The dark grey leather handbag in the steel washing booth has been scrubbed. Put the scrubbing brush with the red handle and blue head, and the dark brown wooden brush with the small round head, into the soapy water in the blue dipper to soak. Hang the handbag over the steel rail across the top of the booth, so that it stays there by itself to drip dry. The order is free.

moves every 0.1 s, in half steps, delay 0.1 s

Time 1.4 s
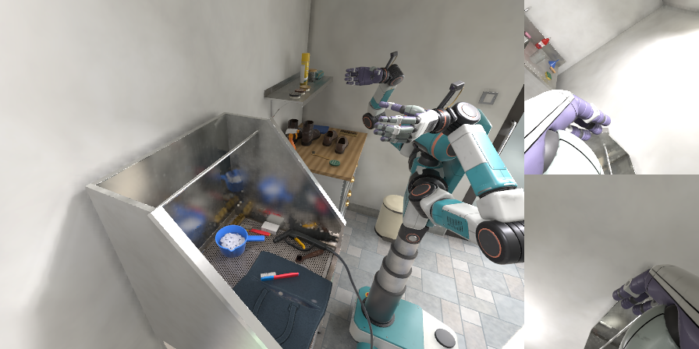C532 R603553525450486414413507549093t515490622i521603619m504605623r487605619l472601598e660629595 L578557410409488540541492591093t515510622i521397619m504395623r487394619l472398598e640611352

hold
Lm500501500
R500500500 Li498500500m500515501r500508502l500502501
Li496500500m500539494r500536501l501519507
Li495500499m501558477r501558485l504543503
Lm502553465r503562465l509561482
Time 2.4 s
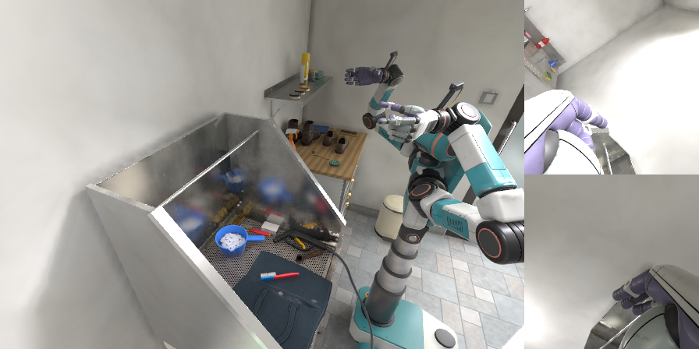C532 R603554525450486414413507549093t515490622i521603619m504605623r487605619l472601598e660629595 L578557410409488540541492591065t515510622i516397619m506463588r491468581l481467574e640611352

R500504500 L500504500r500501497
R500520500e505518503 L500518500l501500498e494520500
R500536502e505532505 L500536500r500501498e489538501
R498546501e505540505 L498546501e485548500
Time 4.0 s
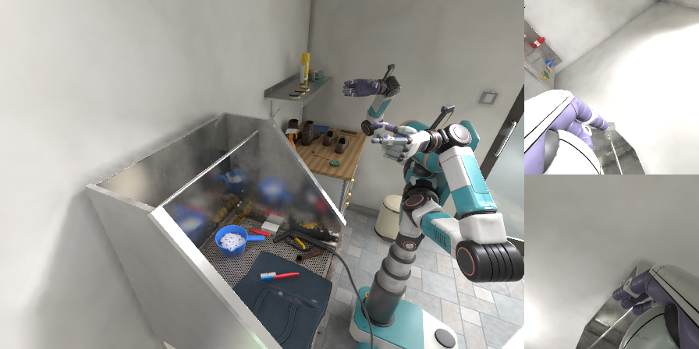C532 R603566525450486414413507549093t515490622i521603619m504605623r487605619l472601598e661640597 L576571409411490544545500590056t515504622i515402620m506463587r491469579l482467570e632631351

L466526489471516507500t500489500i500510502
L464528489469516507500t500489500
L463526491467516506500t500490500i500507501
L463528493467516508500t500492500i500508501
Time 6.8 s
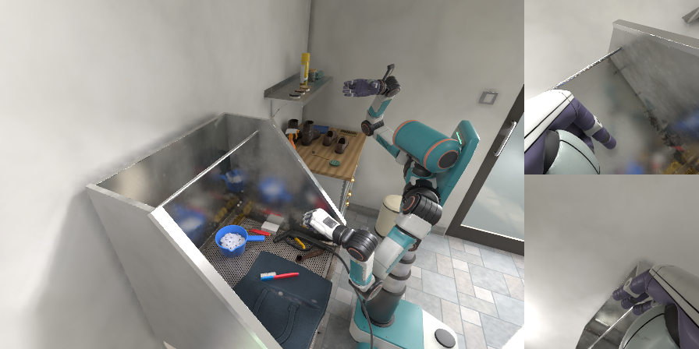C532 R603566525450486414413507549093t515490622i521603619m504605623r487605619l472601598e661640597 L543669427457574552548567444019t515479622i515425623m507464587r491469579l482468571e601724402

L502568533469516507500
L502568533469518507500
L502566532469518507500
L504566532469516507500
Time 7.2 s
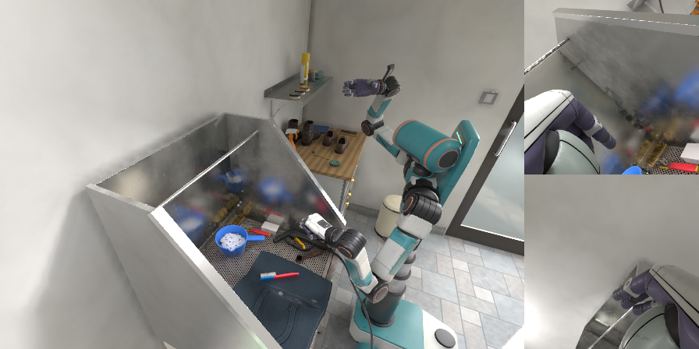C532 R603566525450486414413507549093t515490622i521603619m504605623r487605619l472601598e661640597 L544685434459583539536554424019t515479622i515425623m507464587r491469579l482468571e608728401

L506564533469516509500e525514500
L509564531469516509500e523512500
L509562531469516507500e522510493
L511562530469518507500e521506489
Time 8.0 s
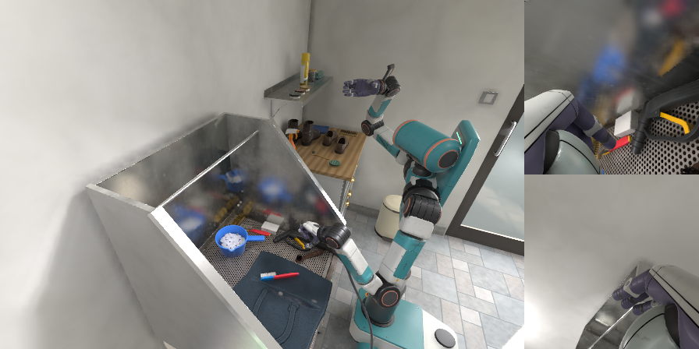C532 R603566525450486414413507549093t515490622i521603619m504605623r487605619l472601598e661640597 L547714447456589508510513401019t515479622i515425623m507464587r491469579l482468571e618732398

L509544521478512507500
L507530514484508504500
L504518509491504502500
L501508504496502501500
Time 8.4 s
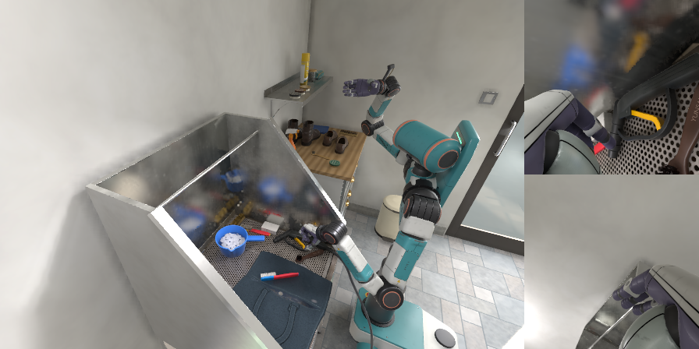C532 R603566525450486414413507549093t515490622i521603619m504605623r487605619l472601598e661640597 L548721450453588499503500400019t515479622i515425623m507464587r491469579l482468571e619732397

L501502502
L500500500
hold
hold
hold
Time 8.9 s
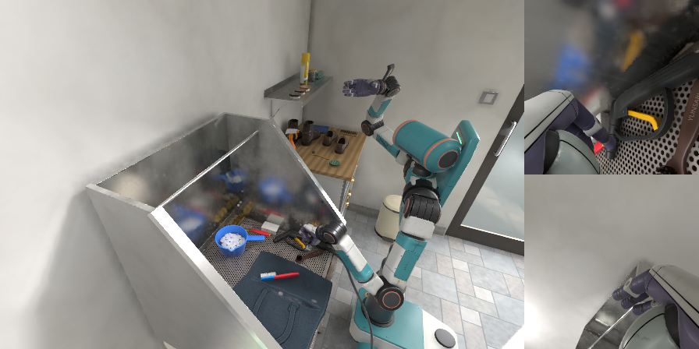C532 R603566525450486414413507549093t515490622i521603619m504605623r487605619l472601598e661640597 L548722450453588498503500400019t515479622i515425623m507464587r491469579l482468571e619732397

hold
hold
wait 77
L494514499
L489530495
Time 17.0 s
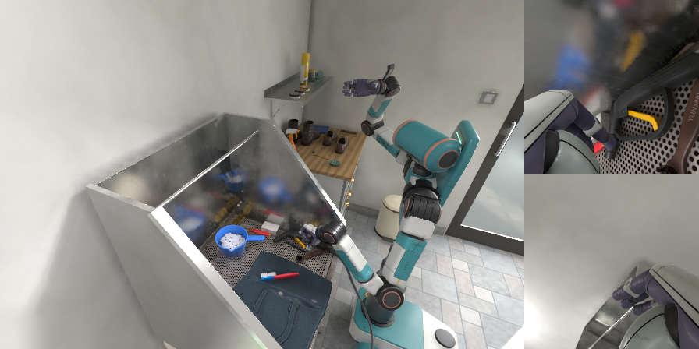C532 R603566525450486414413507549093t515490622i521603619m504605623r487605619l472601598e661640597 L548722450453588499503500400019t515479622i515425623m507464587r491469579l482468571e620732397

L481550493e523512506
L477562492e527514509
L483558494e525510506
L491548496e522506503
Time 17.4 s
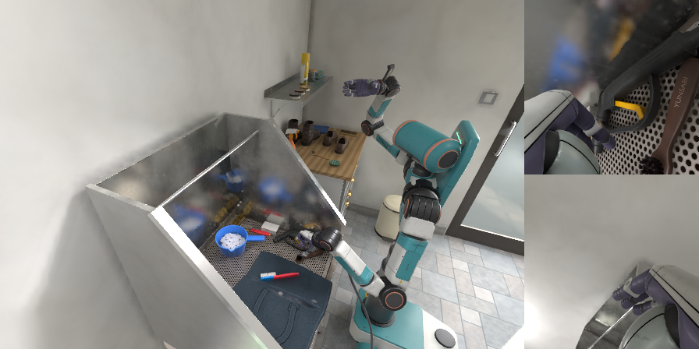C532 R603566525450486414413507549093t515490622i521603619m504605623r487605619l472601598e661640597 L544734449453588499503500400019t515479622i515425623m507464587r491469579l482468571e625734398

L496536499e518506503
L500528500e514506503
L500518500
L500510500
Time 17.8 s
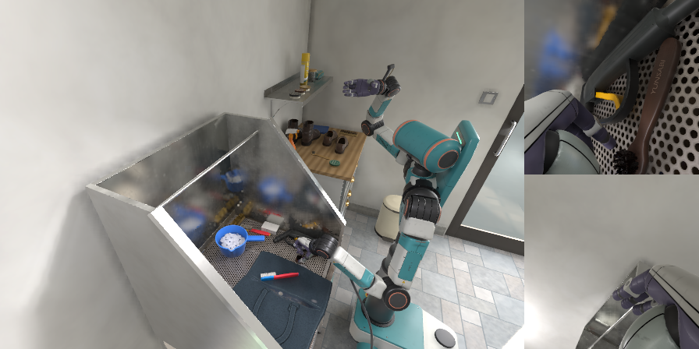C532 R603566525450486414413507549093t515490622i521603619m504605623r487605619l472601598e661640597 L543741449453588499503500400019t515479622i515425623m507464587r491469579l482468571e628736398

hold
hold
Lt500498500i500508499
Lt500495500i501511499
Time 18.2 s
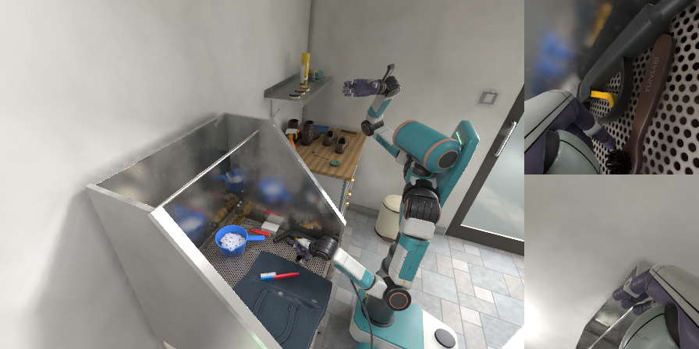C532 R603566525450486414413507549093t515490622i521603619m504605623r487605619l472601598e661640597 L543742449453588499503500400019t515479622i515427623m507464587r491469579l482468571e629736398

Lt500495500
Lt500495500i500503500
Lt500496500
Lt500496500i500501500
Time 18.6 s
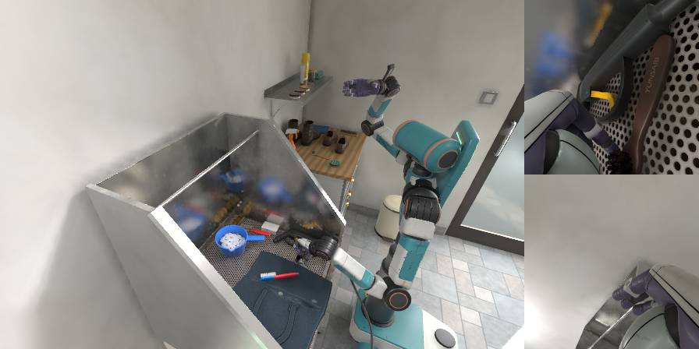C532 R603566525450486414413507549093t515490622i521603619m504605623r487605619l472601598e661640597 L543742449453588499503500400009t515473622i515435623m507464587r491469579l482468571e629736398

Lt500495500i501503500
Lt500499500i500501500
Lt501493498i501507499m500501499r500500498l501500499
Lt501487495i501513497m500502496r500501496l502501496
Lt501484494i502516496
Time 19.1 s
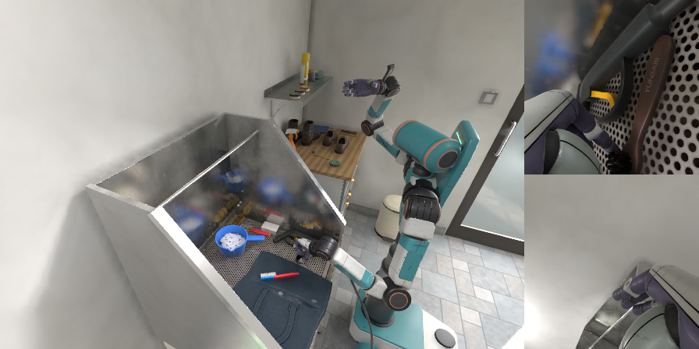C532 R603566525450486414413507549093t515490622i521603619m504605623r487605619l472601598e661640597 L543742449453588499503500400006t515471622i515436623m507464585r491469577l482468569e629736398

Li503516496m500502496r500501496l502501496
Lt502483495i503517496m500502496r500501496l502501496
Li503518495m500502496r500501496l501501496
Lm500501496r500501496l501501496
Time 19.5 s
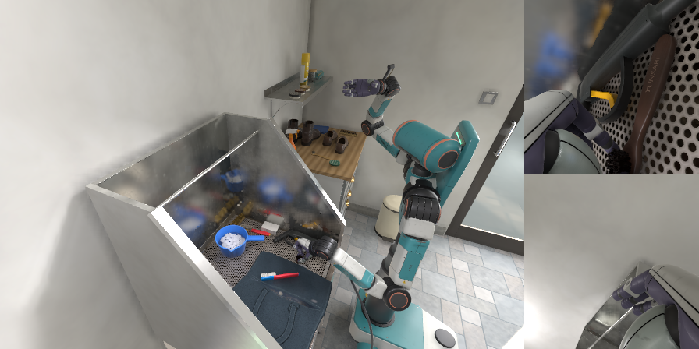C532 R603566525450486414413507549093t515490622i521603619m504605623r487605619l472601598e661640597 L543742449453588499503500400004t515471622i516437622m507467580r491470573l484470564e629736398

L500496500t503482494m500501496r500501496l501500496
L500480500t503481493m500501496r500501496
L500460500m500501496r500501496l500500498
L498440500m500501496r500501496l500500498
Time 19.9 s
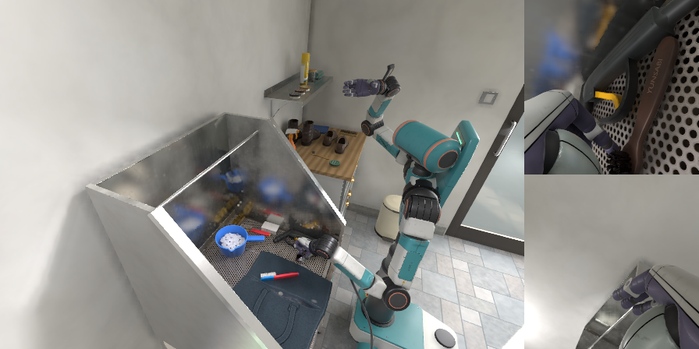C532 R603566525450486414413507549093t515490622i521603619m504605623r487605619l472601598e661640597 L543738449453588498503500400003t515470622i516437622m507468576r492471569l484470560e626735398

L494426500502498499500
L474426504507488498500t502482494m500500497r500500496l500499499e445486515
L454436509511480499500e443488531
L439452513513474497500e447490536
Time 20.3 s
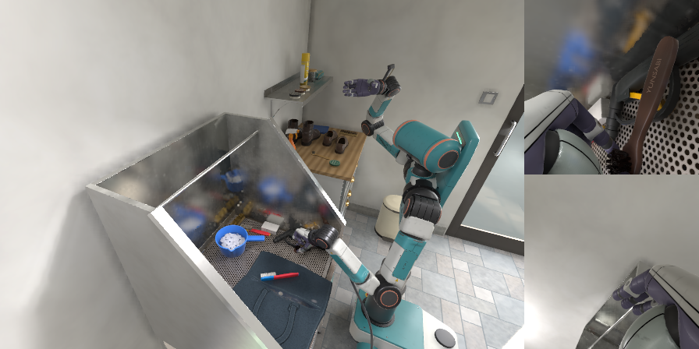C532 R603566525450486414413507549093t515490622i521603619m504605623r487605619l472601598e661640597 L537723450454589499511504401003t515470622i516436622m507468572r492472566l483469557e615731400

L431466513515470498500m500499498r500500497l500499500e453492540
L429472513517468498500
L428472515517466498500
L426474514516466500500
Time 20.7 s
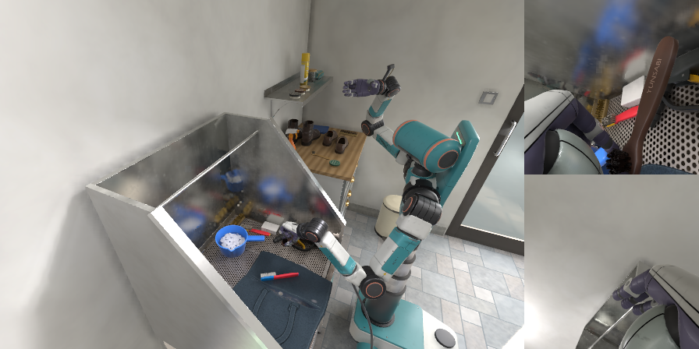C532 R603566525450486414413507549093t515490622i521603619m504605623r487605619l472601598e661640597 L522716452456590499535515407003t515470622i516436622m507467570r492472565l483469557e604729409

L428478515516466500500
L429480513517468498500e466488551
L427482512517468498500
L426486514516466500500
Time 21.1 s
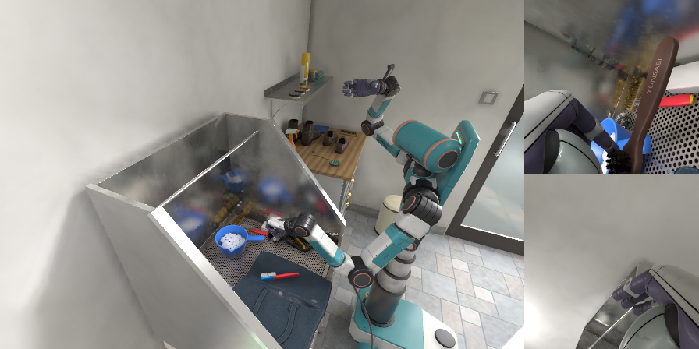C532 R603566525450486414413507549093t515490622i521603619m504605623r487605619l472601598e661640597 L505712455458591500556526422003t515470622i516436622m507467570r492472564l483469557e596726419

L428490515515466500500
L428492515515466500500
L428496515516468500500
L429500513516468500500
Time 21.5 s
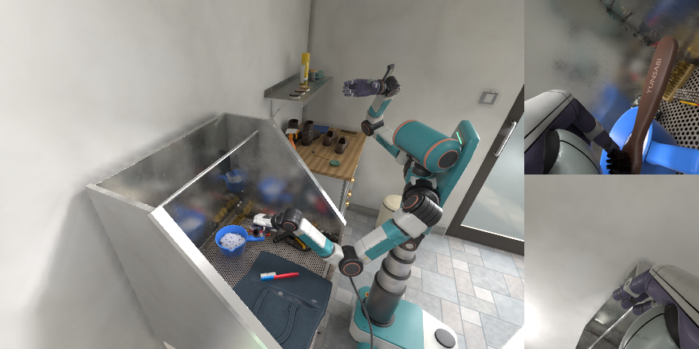C532 R603566525450486414413507549093t515490622i521603619m504605623r487605619l472601598e661640597 L489710458460591500574533442003t515470622i516436622m507467570r492472564l483469557e589721429

L427502512517466498500t503482494r500499498
L426502514517466498500
L428504515515466500500
L431504513515468500500
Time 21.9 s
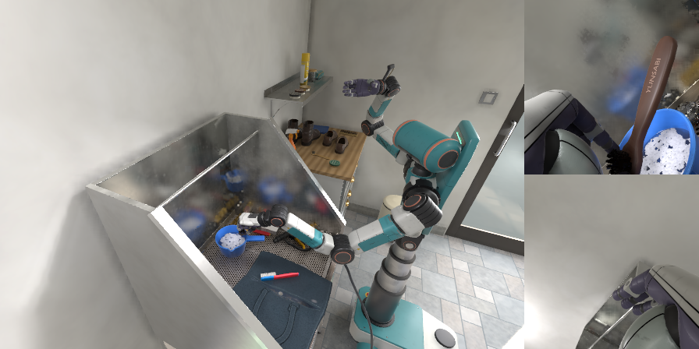C532 R603566525450486414413507549093t515490622i521603619m504605623r487605619l472601598e661640597 L473711461461592502587537467003t516470622i516436622m507467570r492471564l483468556e583714439

L433504512515470500500e469456525
L448504509513476499500e474462514
L464502505508482500500e482472512
L478500505504488501500
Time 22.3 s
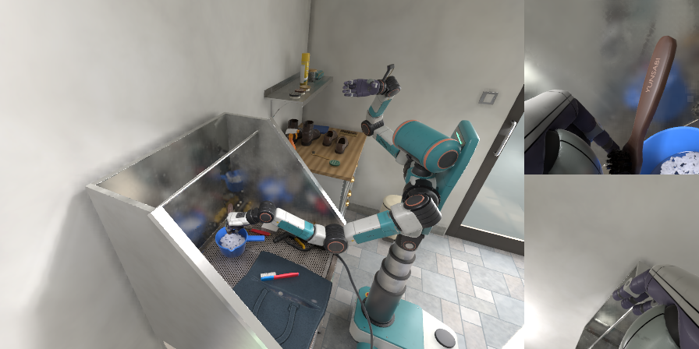C532 R603566525450486414413507549093t515490622i521603619m504605623r487605619l472601598e661640597 L461711463462592504591538487003t516470622i516437622m507467570r492471564l483468556e577705444

L489500503
hold
hold
hold
hold
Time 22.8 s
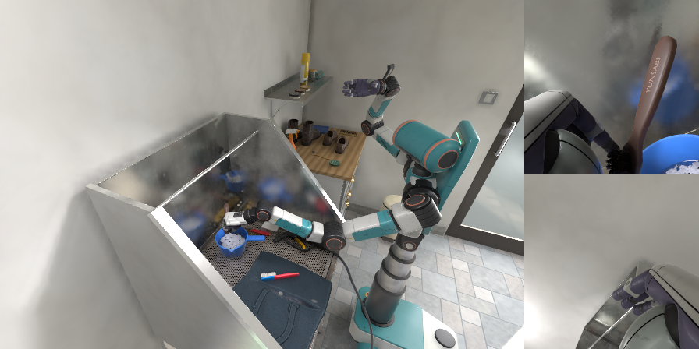C532 R603566525450486414413507549093t515490622i521603619m504605623r487605619l472601598e661640597 L460711464461592503592539489003t516470622i516437622m507467570r492471564l483468556e576704445

L500514500
L501530504
L500546506
L500552508e508512492
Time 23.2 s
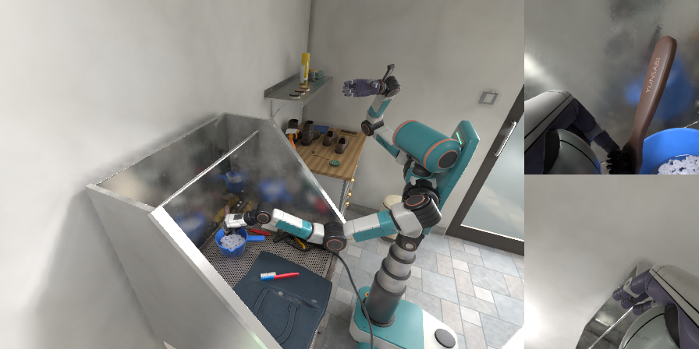C532 R603566525450486414413507549093t515490622i521603619m504605623r487605619l472601598e661640597 L459717465462592503592539489003t516470622i516437622m507467570r492471564l483468556e577705445

L501550504e506512483
L500542500502498500500e505510487
L500534500
L500526500
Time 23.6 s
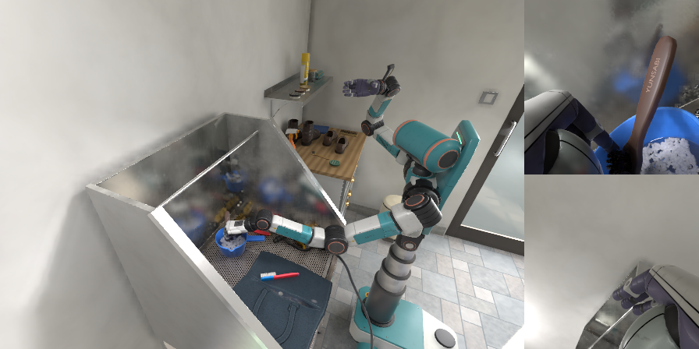C532 R603566525450486414413507549093t515490622i521603619m504605623r487605619l472601598e661640597 L459727465461592503592539490003t516470622i516437622m507467570r492471564l483468556e578707442

L502518500
L502512500
hold
hold
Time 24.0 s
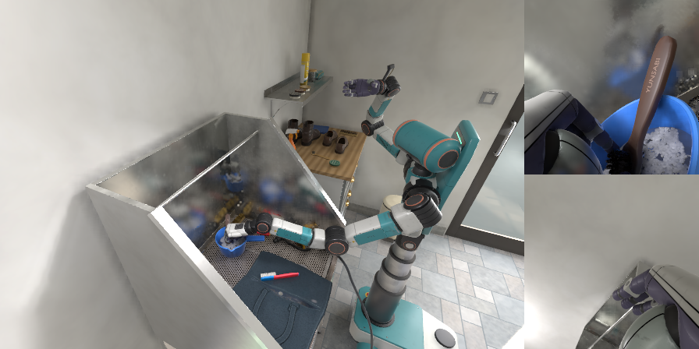C532 R603566525450486414413507549093t515490622i521603619m504605623r487605619l472601598e661640597 L459730466461592503592539490003t516470622i516437622m507467570r492471564l483468556e579708442

hold
hold
hold
L500496500
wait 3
Lt502491497i501509498r500500499
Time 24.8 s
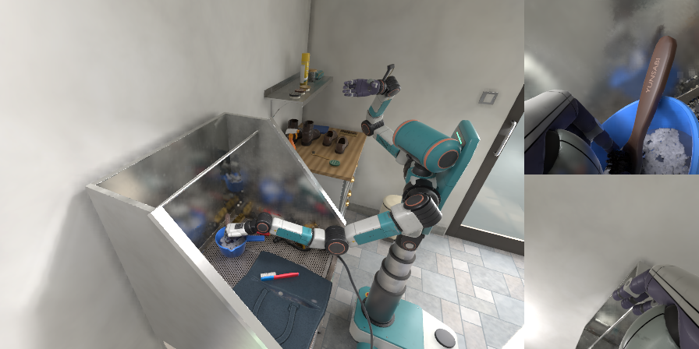C532 R603566525450486414413507549093t515490622i521603619m504605623r487605619l472601598e661640597 L459730466461592503592539490003t516470622i516437622m507467570r492471564l483468556e579708442

Lt499500500i500501500r500500499l500500499
Lt500501500i500499500r499500500l499500500
Lr499500500l500500501
Lt500501500i500499500r500500501l500500501
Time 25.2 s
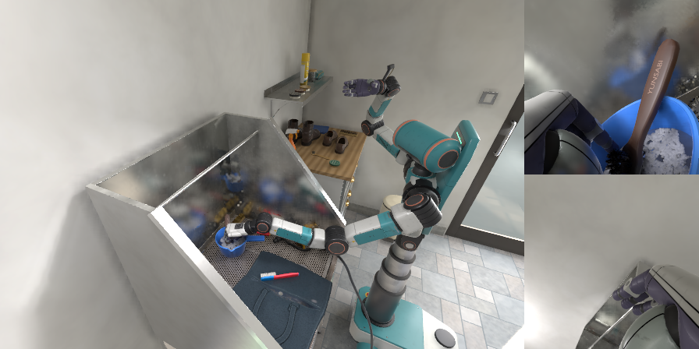C532 R603566525450486414413507549093t515490622i521603619m504605623r487605619l472601598e661640597 L459730466461592503592539490006t515472622i516435623m507467570r492471564l482469556e579708442

Lt500501500m500500501l501500501
Lt500505500i500495500m500500502r500500501l501500501
Li500494500m500500506r500499507l500500507
Li499495500m500499505l500500505
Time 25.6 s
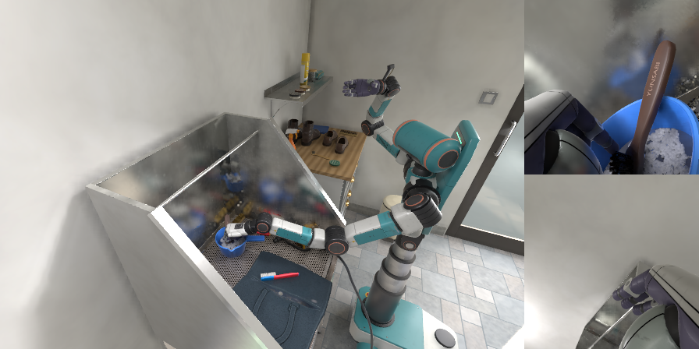C532 R603566525450486414413507549093t515490622i521603619m504605623r487605619l472601598e661640597 L459730466461592503592539490012t515476622i516431623m507467572r492471566l482469558e579708442

Lm500498510r500499505l500500507
Lm500498507r499498507l500499508
Ll500499508
Lm499499503r499500504l500500505
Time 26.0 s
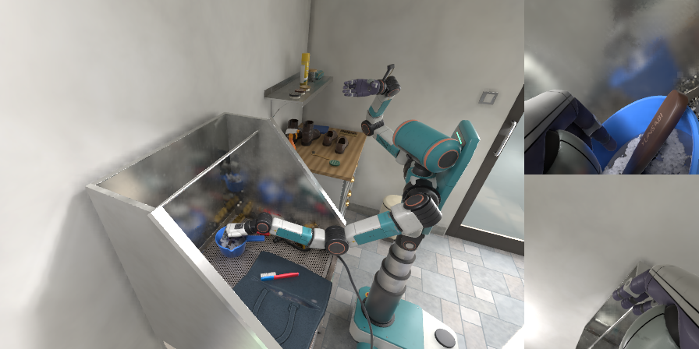C532 R603566525450486414413507549093t515490622i521603619m504605623r487605619l472601598e661640597 L459730466461592503592539490015t515477622i515428623m507466581r491469576l482468568e579708442

Lm499499503r500500502l500499502
Ll500499502
Lm500499503
Lm500499503
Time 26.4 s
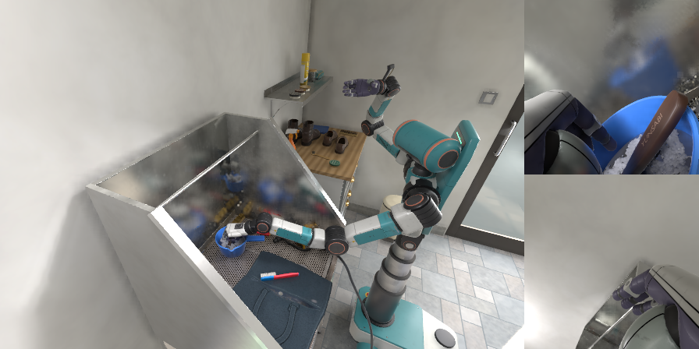C532 R603566525450486414413507549093t515490622i521603619m504605623r487605619l472601598e661640597 L459730466461592503592539490016t515477622i515428623m506465584r491469578l482468570e579708442

L500488498
L500470498
L500448500
L502432500
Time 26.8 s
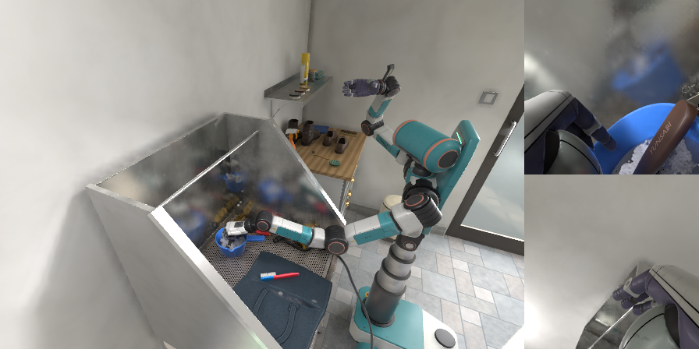C532 R603566525450486414413507549093t515490622i521603619m504605623r487605619l472601598e661640597 L459724466461592503592539490016t515477622i515428623m506464587r491469578l482468570e578707442

L507426498498502500500t500502500i500498500
L512426493496506501500
L529440485491512502500i500498500
L552462474484520504500
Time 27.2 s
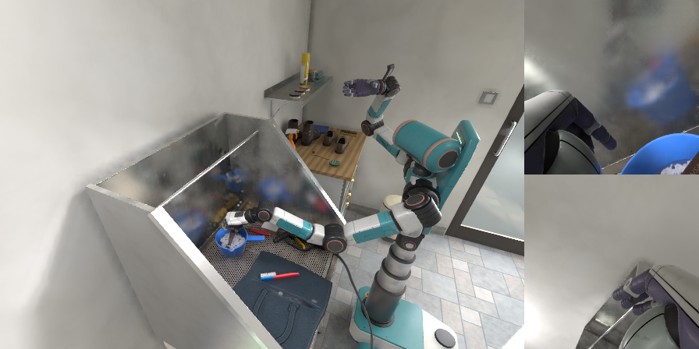C532 R603566525450486414413507549093t515490622i521603619m504605623r487605619l472601598e661640597 L463709464461592502591539484019t515479622i515427623m506464587r491469578l482468570e577705441

L566480467480526505500
L571488464478528505500
L572494467478530505500
L572496467478530505500
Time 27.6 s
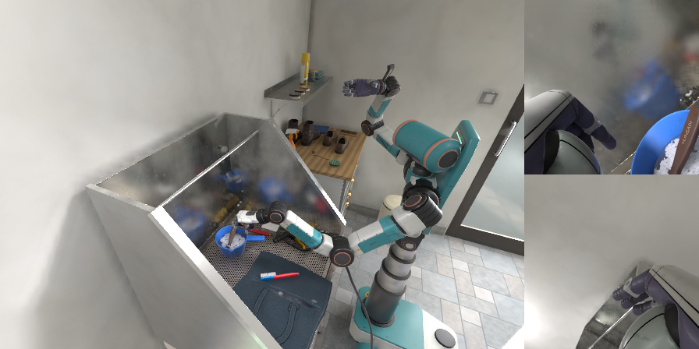C532 R603566525450486414413507549093t515490622i521603619m504605623r487605619l472601598e661640597 L478705457456590496583539460019t515479622i515426623m506464587r491469578l482468570e584715428

L573498465480530505500
L575502463480530505500
L573506463478530505500
L573508465478530505500
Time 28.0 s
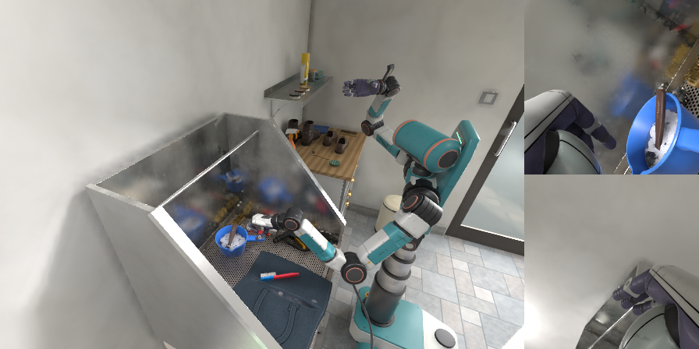C532 R603566525450486414413507549093t515490622i521603619m504605623r487605619l472601598e661640597 L493705449451587492570534437019t515479622i515426623m506464587r491469578l482468570e592721412

L573512465478530505500
L573516463478528505500e550512432
L571520462478528507500e556510434
L571524464478530505500e560506433
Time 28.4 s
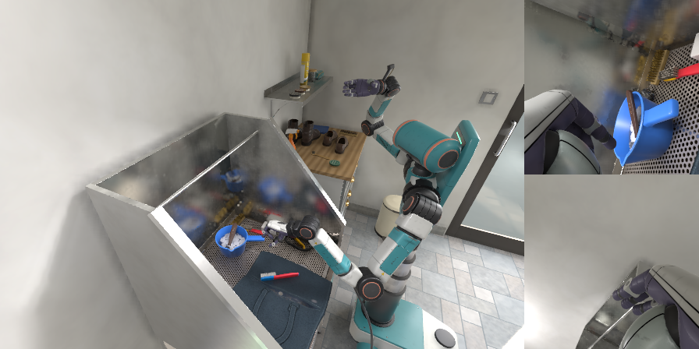C532 R603566525450486414413507549093t515490622i521603619m504605623r487605619l472601598e661640597 L509709442444582488552524418019t515479622i515426623m506464587r491469578l482468570e603724397

L573526463478530505500e562502433
L573530463478528505500
L571530462480528505500
L570528462480528505500
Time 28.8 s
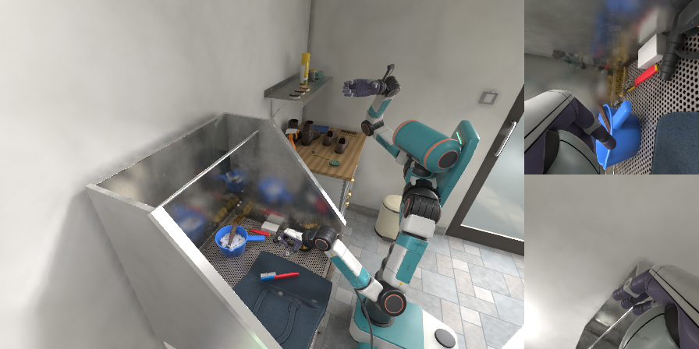C532 R603566525450486414413507549093t515490622i521603619m504605623r487605619l472601598e661640597 L525714434438578488532511406019t515479622i515426623m506464587r491469578l482468570e618724383

L562526468481524503500
L548522475485518502500
L531514483491512502500e535500486
L517508490496508501500
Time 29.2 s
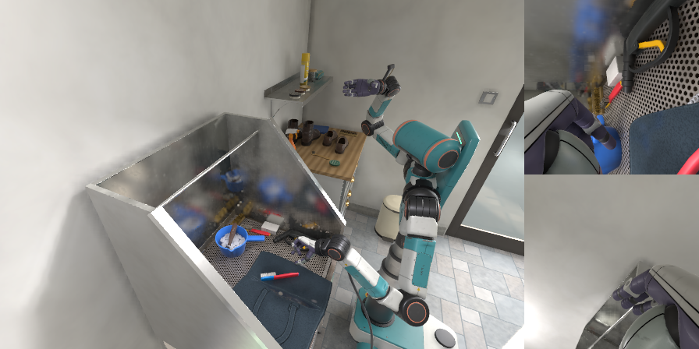C532 R603566525450486414413507549093t515490622i521603619m504605623r487605619l472601598e661640597 L536719429434574489517501402019t515479622i515426623m506464587r491469578l482468570e630722376

L507504496
L500500498498500500500
hold
hold
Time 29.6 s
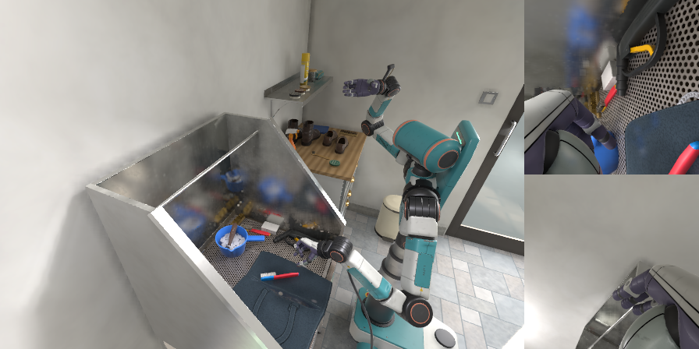C532 R603566525450486414413507549093t515490622i521603619m504605623r487605619l472601598e661640597 L537719428434574489516500401019t515479622i515426623m506464587r491469578l482468570e631722376

hold
L497516497
L491534496500502500500
L485554494500504500500
L481568493500504500500
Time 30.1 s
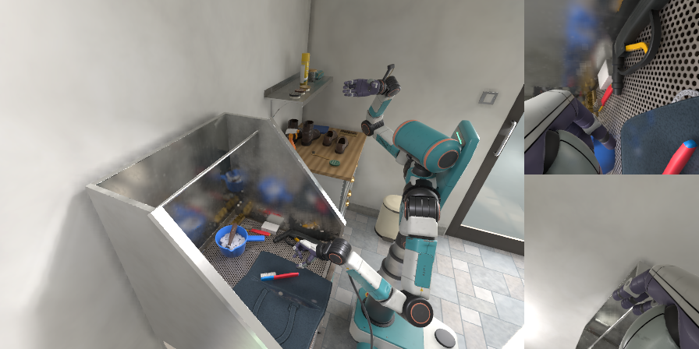C532 R603566525450486414413507549093t515490622i521603619m504605623r487605619l472601598e661640597 L535724428434574490515500401019t515479622i515426623m506464587r491469578l482468570e633723377

L483566494500504500500
L488554497e513514514
L496540499e513514514
L500528500e510508509
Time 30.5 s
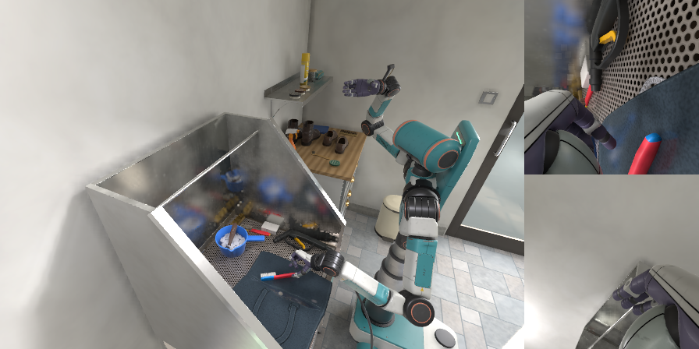C532 R603566525450486414413507549093t515490622i521603619m504605623r487605619l472601598e661640597 L532738427434574491513500401019t515479622i515426623m506464587r491469578l482468570e635726379

L500518500
L500512500
hold
hold
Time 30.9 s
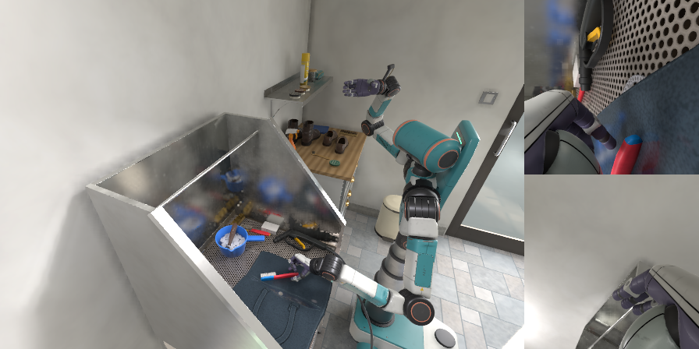C532 R603566525450486414413507549093t515490622i521603619m504605623r487605619l472601598e661640597 L532742427434574491513500401019t515479622i515426623m506464587r491469578l482468570e636727380

Lt500498500i500501500
Lt500495500i500504500
Lt500495500
Lt500495500i500504500
Lt500496500i500505500
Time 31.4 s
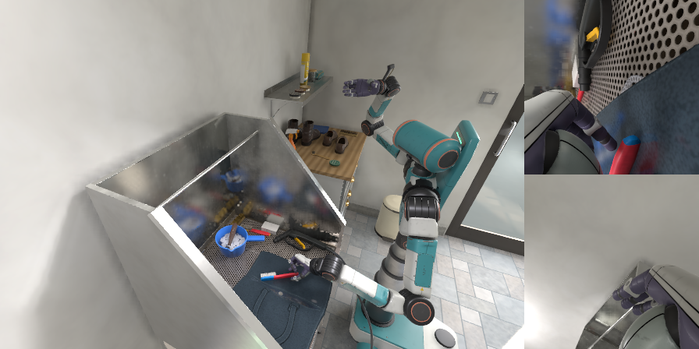C532 R603566525450486414413507549093t515490622i521603619m504605623r487605619l472601598e661640597 L532742427434574491513500401013t515475622i515430623m506464587r491469578l482468570e636727380

Lt500496500
Lt499496500i500505499
Lt499496500i500505499
Lt500496500
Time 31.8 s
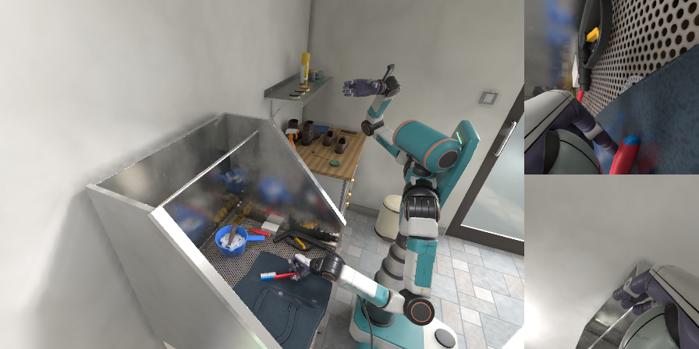C532 R603566525450486414413507549093t515490622i521603619m504605623r487605619l472601598e661640597 L532742427434574491513500401006t515470622i515435622m506464587r491469578l482468570e636727380

Lt500496500i500499500
Lt500496500
Lt500496500
Lt500496500i500498501
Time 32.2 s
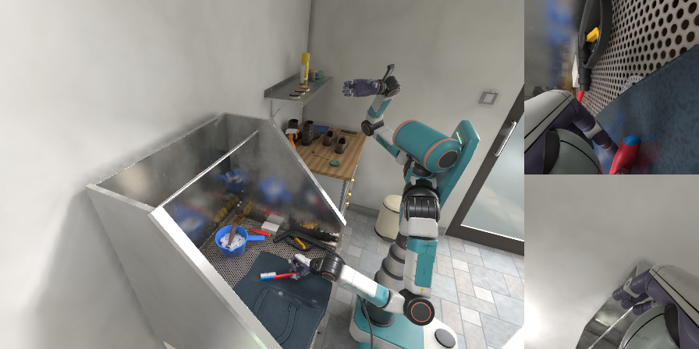C532 R603566525450486414413507549093t515490622i521603619m504605623r487605619l472601598e661640597 L532742427434574491513500401001t515466622i516436622m506464587r491469578l482468570e636727380

Lt500496500
Lt500496500i499494501
Lt500496500
Lt500496500
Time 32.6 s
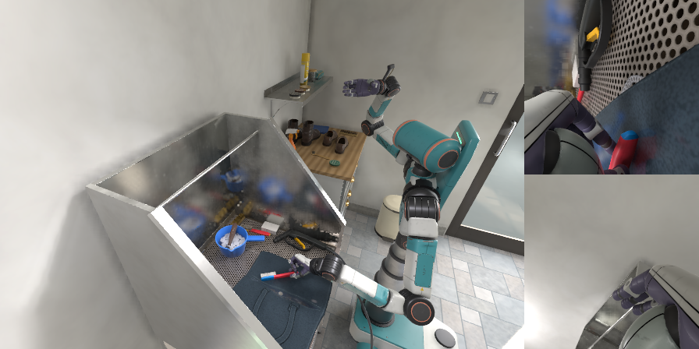C532 R603566525450486414413507549093t515490622i521603619m504605623r487605619l472601598e661640597 L532742427434574491513500401000t515462622i515432623m506464587r491469578l482468570e636727380

Lt500496500
Lt500495500
Lt500496498i501508499m500501498r500500498l501500499
Lt500498499i501505500m500501500r500500499l501500500
